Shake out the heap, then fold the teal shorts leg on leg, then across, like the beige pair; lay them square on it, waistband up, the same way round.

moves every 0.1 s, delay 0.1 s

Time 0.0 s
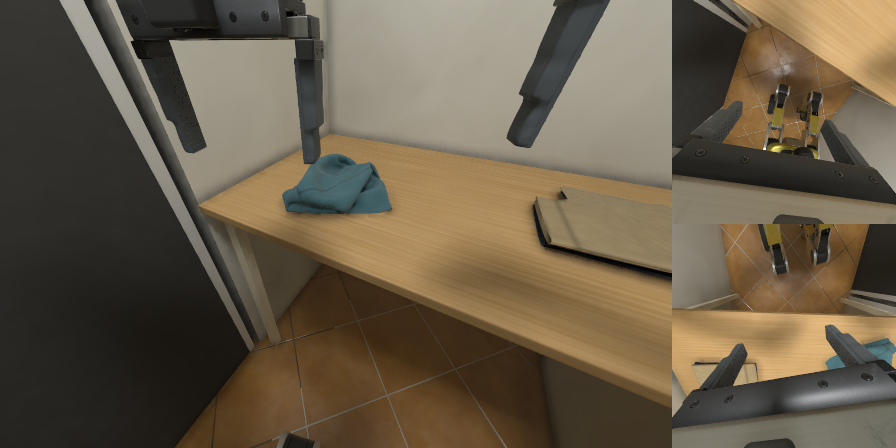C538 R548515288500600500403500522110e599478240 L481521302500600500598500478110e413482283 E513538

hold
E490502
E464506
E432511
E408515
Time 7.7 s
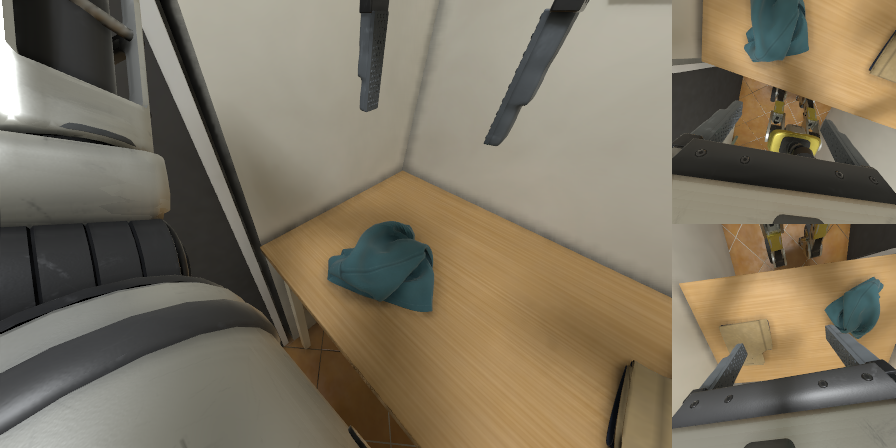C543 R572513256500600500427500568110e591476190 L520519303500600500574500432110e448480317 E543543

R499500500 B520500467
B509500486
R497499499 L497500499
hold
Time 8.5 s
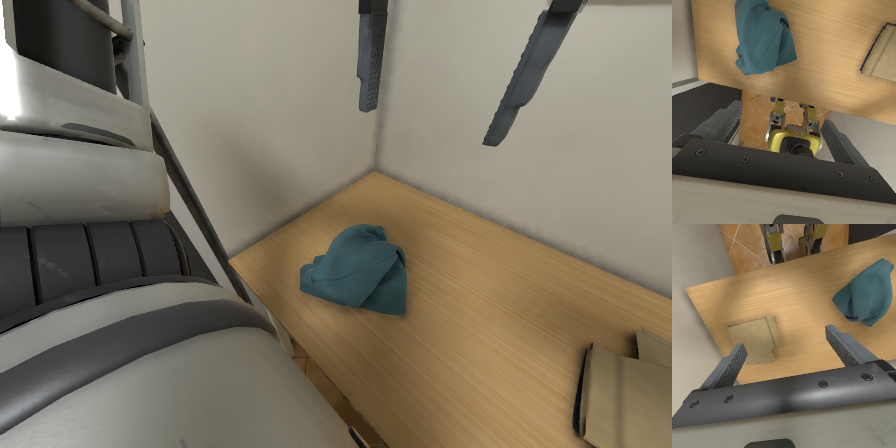C543 R572513257500600500427500568110e592476189 L520520303500600500573500432110e452480320 E543543

E499501
E484510
E458526
E434541
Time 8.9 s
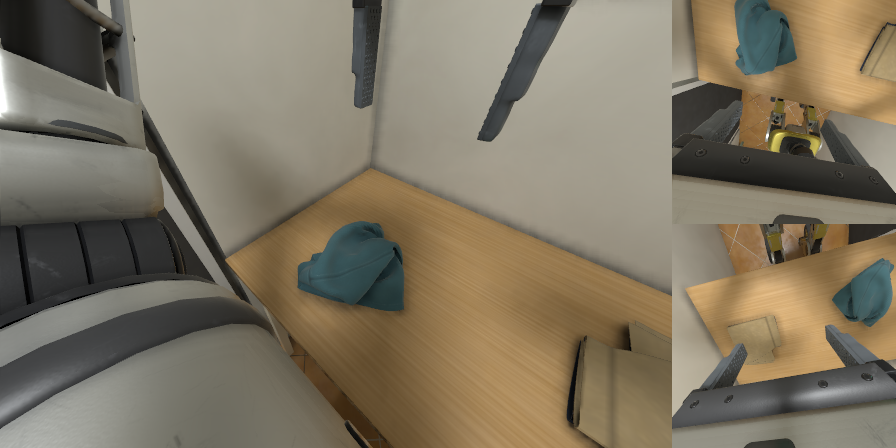C544 R571513259500600500424500566110e593476193 L518519304500600500576500435110e449480319 E541544

E427546
E442536
hold
hold
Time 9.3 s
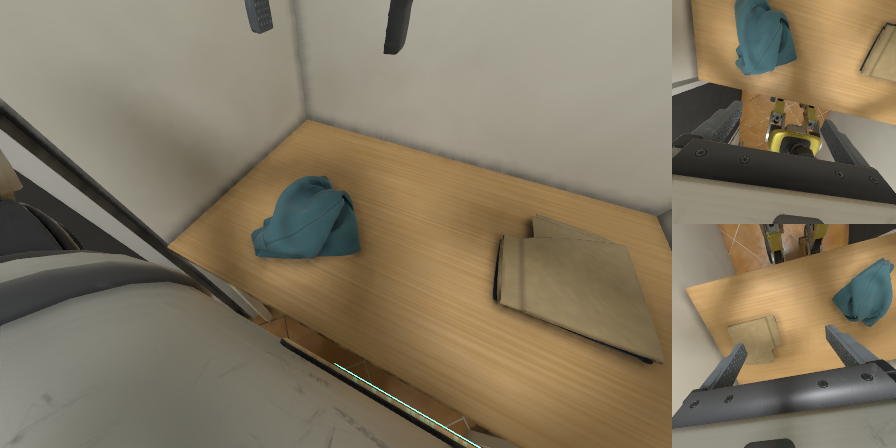C554 R560509279500600500409500542110e600472222 L496516307500600500591500458110e426476303 E525554

hold
hold
hold
hold
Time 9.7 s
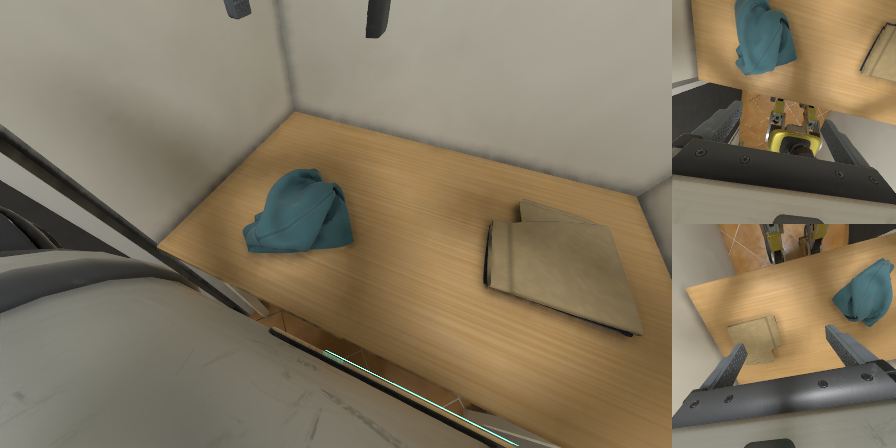C555 R558509281500600500408500539110e600472225 L494515307500600500592500461110e424476301 E523555

L500501500
L498506502498502502500
L496513505496504505496
L493521509494506507500
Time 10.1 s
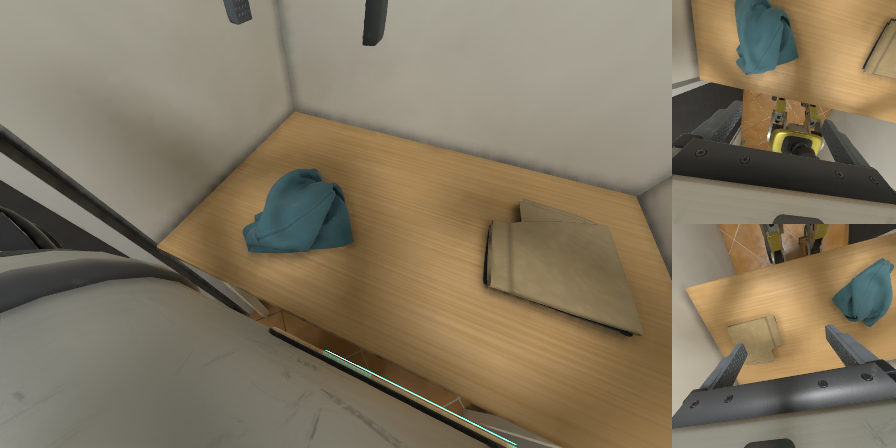C555 R558509281500600500408500539110e600472225 L494517308498600498591501459110e424476302 E523555

L491527511493508508497
L489532512492510510500e507511515
L488534512492511510497e509512515
L487536511492511510500e508514515
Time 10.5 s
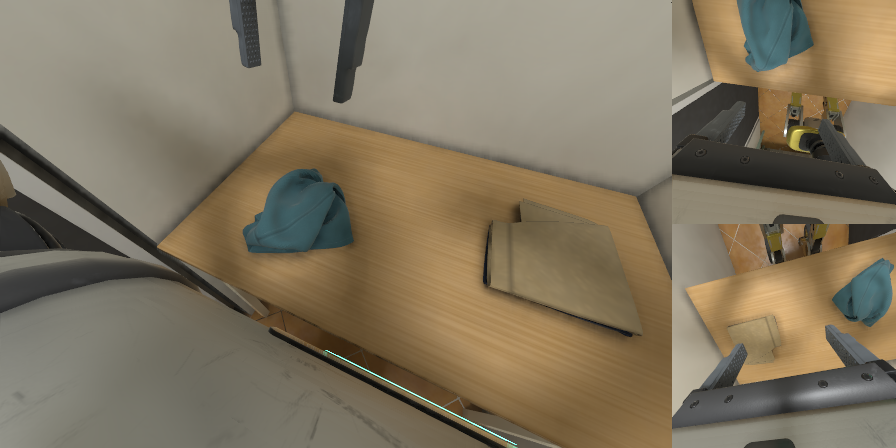C555 R558509281500600500408500539110e600472225 L490528312486598489586507449103e427481308 E523555

L487536511493510509497
L487536510495510508500
L486537509496509506497
L486537508497509504500e500515509
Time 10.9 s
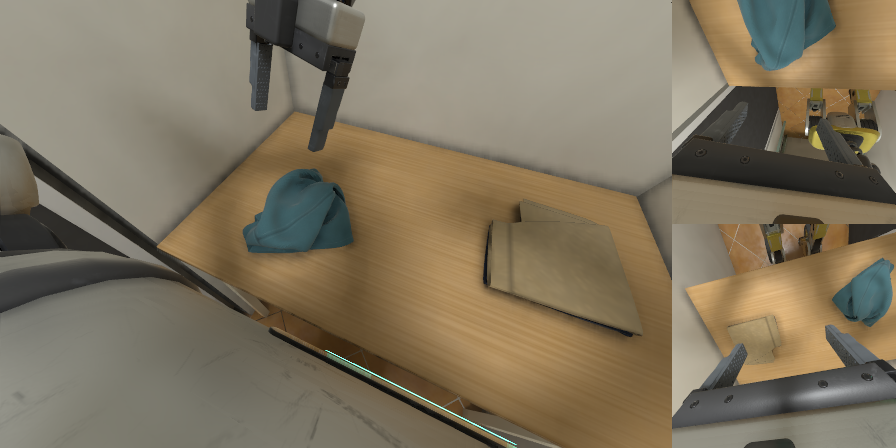C555 R558509281500600500408500539110e600472225 L484546318469593483574512433094e430488314 E523555

L486537507498509503500e499514508
L486538506499508503500e497515508
L486538505499508502495e497516507
L486538504499508501500e496517506
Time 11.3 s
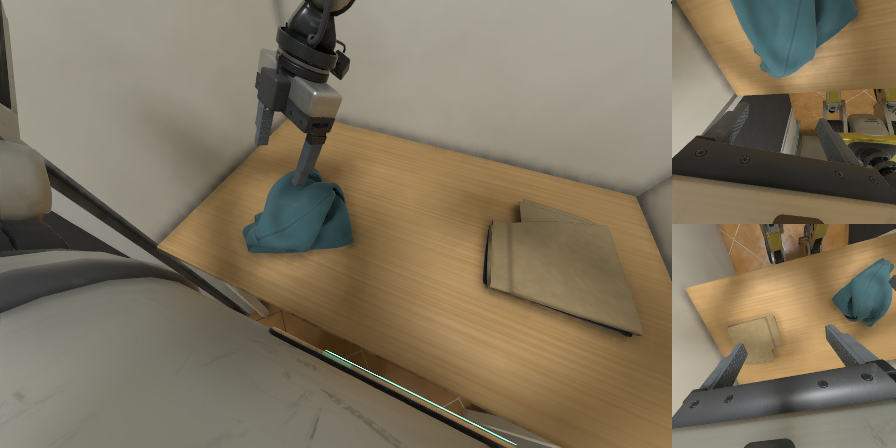C555 R558509281500600500408500539110e600472225 L477563321462591484564513424089e429495318 E523555

L486538504499508501500e495516506
L485539503500508501500e496519507
L485539502500507501496e491526507
L486536501499506501500e492526506
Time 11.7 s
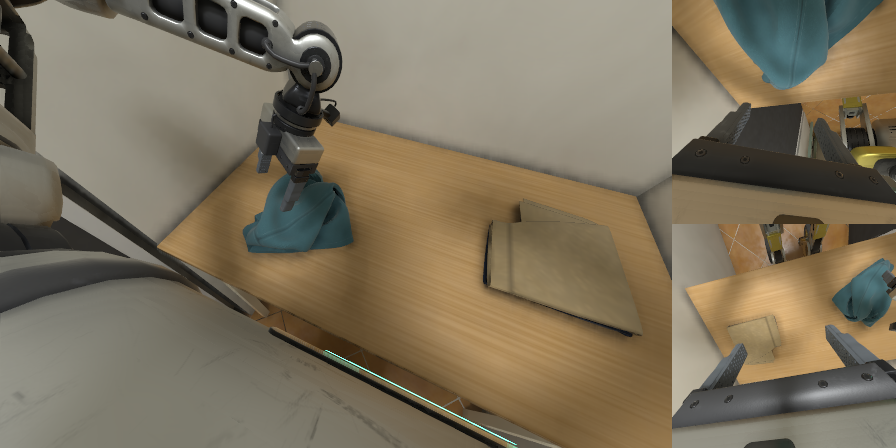C555 R558509281500600500408500539110e600472225 L472578322459590487555513417089e427503321 E523555

L488532500499506500500
L490525499500504500500e493517502
L493518499500503500500e492517501
L496509500e494510500
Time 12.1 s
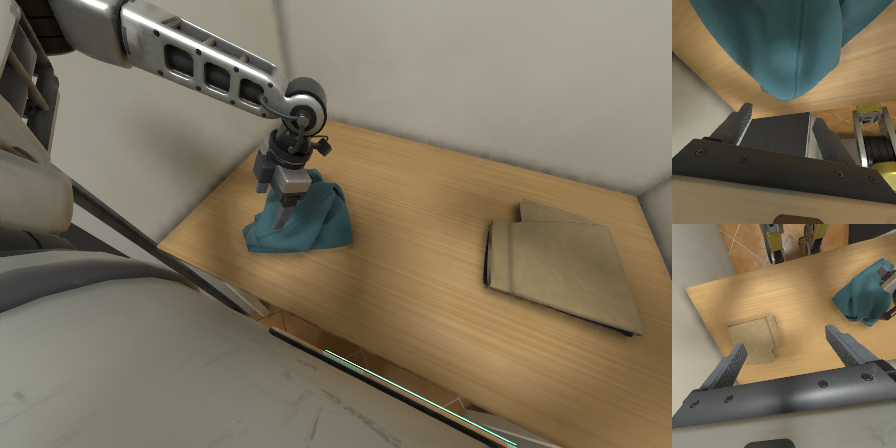C555 R558509281500600500408500539110e600472225 L466593322457590490547513413085e424512323 E523555

L499502500e498504500
hold
hold
L498504500
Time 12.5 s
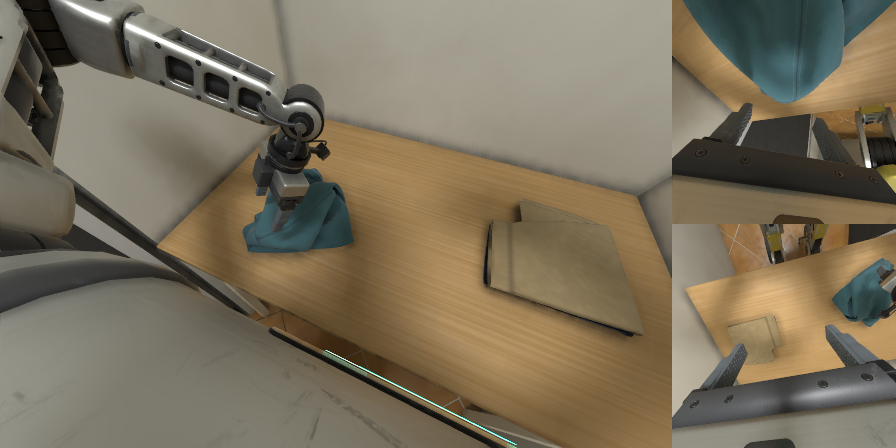C555 R558509281500600500408500539110e600472225 L465594322457590490546513412085e423515323 E523555

L495509499
L492515498
L491519498
L489522499
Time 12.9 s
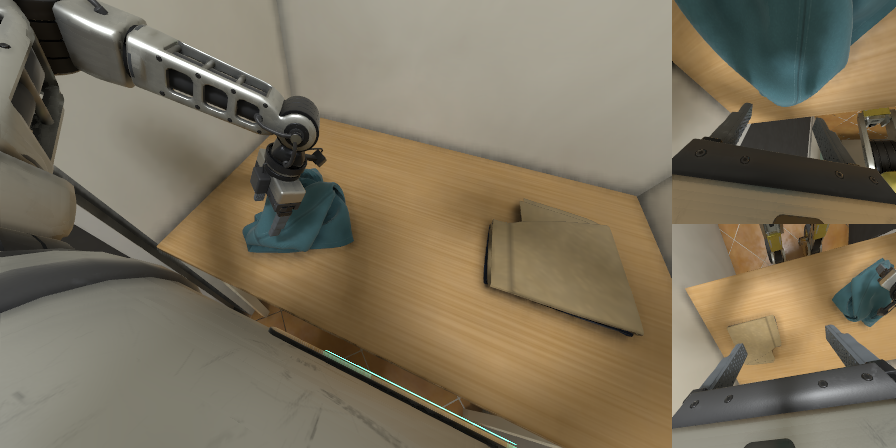C555 R558509281500600500408500539110e600472225 L463599321457590490547513412085e422517323 E523555

L487524499e491518498
L487524498e489519497
L487524498
L489523499e492516497
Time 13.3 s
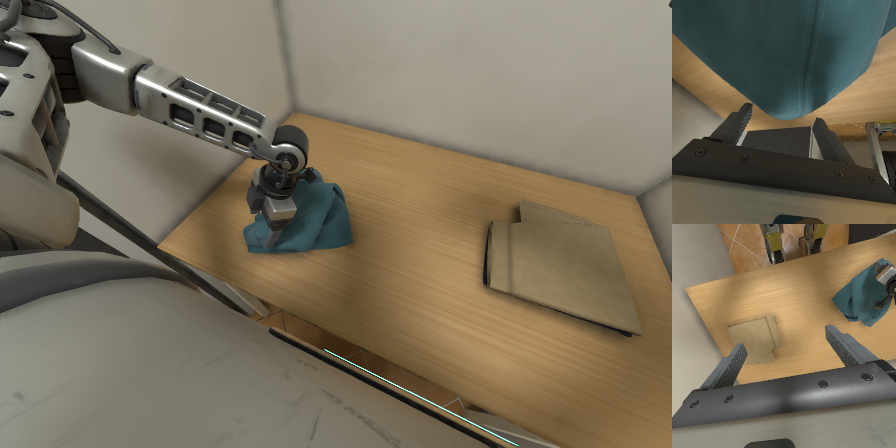C555 R558509281500600500408500539110e600472225 L457610321457590490546513412085e419524323 E523555

Re500501500 L490520499e492517496
L492515499
L494511499
L497506499
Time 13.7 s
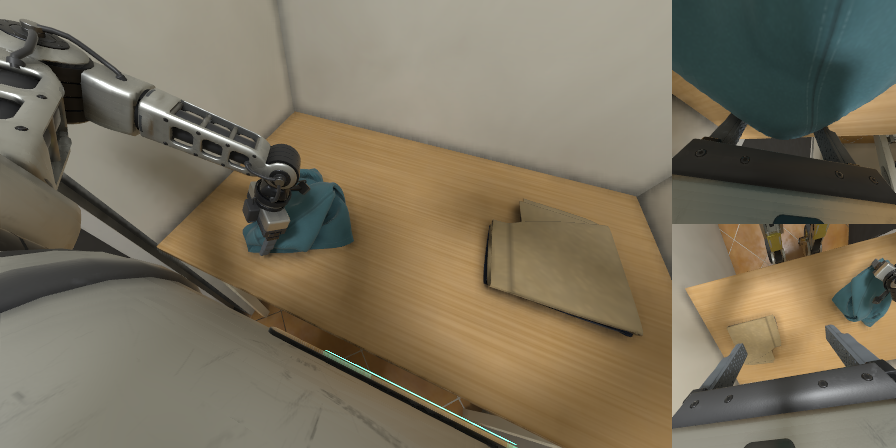C555 R558509281500600500408500539110e600472225 L453618320457590490547513412085e416530321 E523555

L499502500500500500497
L500500500500500500509
hold
hold
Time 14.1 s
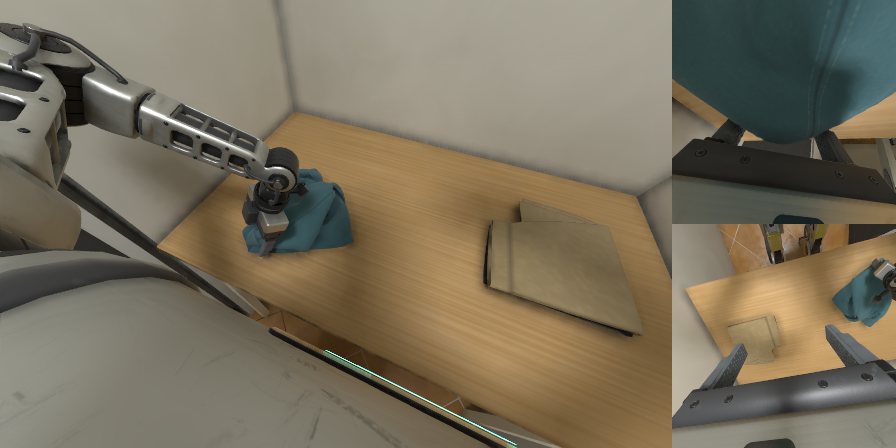C555 R558509281500600500408500539110e600472225 L453619320457590490547513412082e415531321 E523555

hold
hold
L500500500500500500490
L500500500500500500490
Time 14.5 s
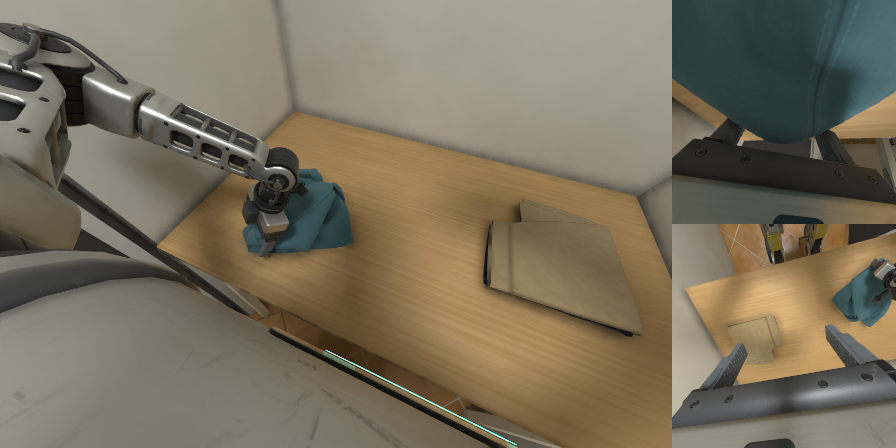C555 R558509281500600500408500539110e600472225 L453619320457590490547513412084e415531321 E523555

L500500500500500500490
hold
hold
hold
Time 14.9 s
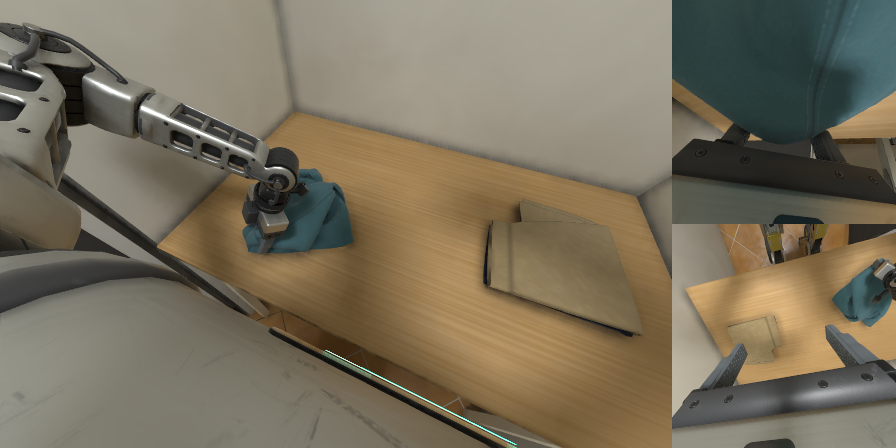C555 R558509281500600500408500539110e600472225 L453619320457590490547513412069e415531321 E523555

L500500500500500500490
L500500500500500500490
L500500500500500500497
hold
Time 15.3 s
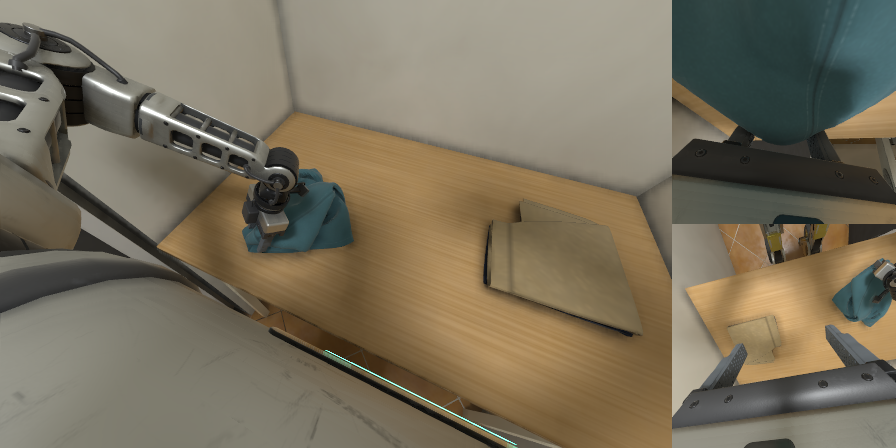C555 R558509281500600500408500539110e600472225 L453619320457590490547513412058e415531321 E523555

hold
hold
L500500500500500500490
L500500500500500500490
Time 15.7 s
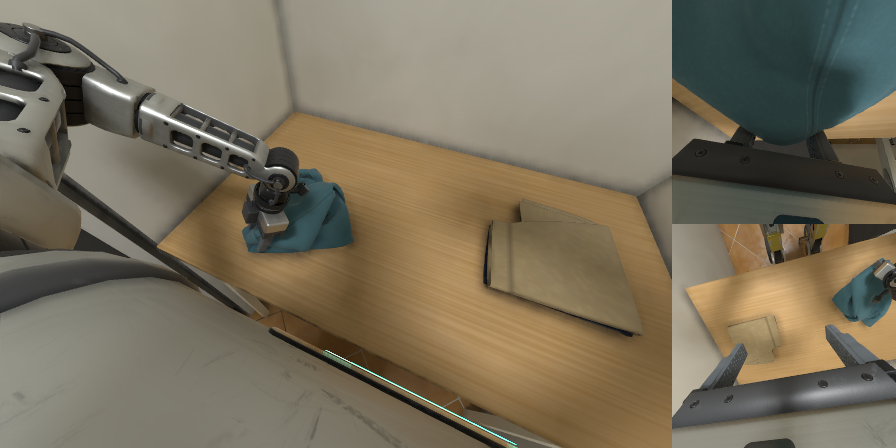C555 R558509281500600500408500539110e600472225 L453619320457590490547513412046e415531321 E523555

L500500500500500500495
hold
hold
hold
